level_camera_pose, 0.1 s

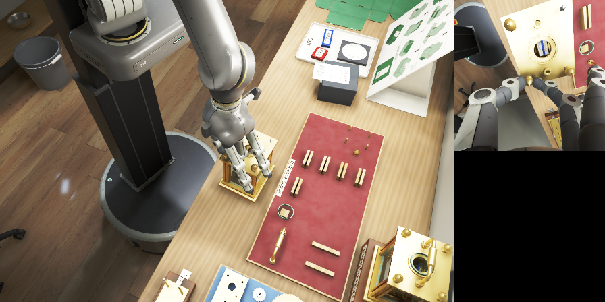R -6 718 483, 0 100 0, 67 0 -74, 9, tips 0 -18 175, 30 107 171, 0 15 177, -30 107 171. Base. Camera 885, -1 83 56, 100 1 0
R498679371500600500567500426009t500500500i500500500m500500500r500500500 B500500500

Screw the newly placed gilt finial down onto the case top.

R498679371500600500528500404000t500517493i500499501m500474487r500499501
